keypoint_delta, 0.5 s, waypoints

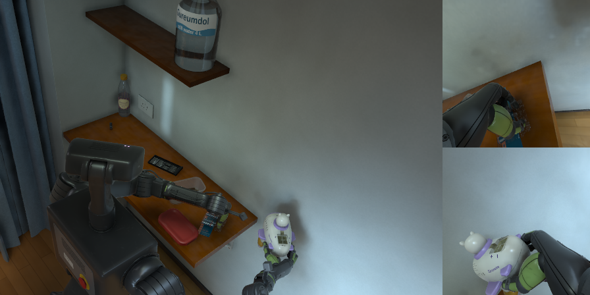R 357 1120 880, -5 11 99, 100 5 4, 73, tips 15 3 125, 22 92 126, 4 90 125, -12 85 121, -28 104 102. L 175 1251 1077, -3 100 0, -34 -1 -94, 14, tips 15 -26 124, 15 -67 125, 6 -44 75, -10 -40 66, -22 -39 59. Base. Camera 1271, 9 62 78, 99 -14 0

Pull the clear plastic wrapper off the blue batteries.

R500500500514499500485498499t507554487i499463496m500480498r500500500l500501499 L499512500506499513496499486t500495500i500504500m500500499r500500500l500500500
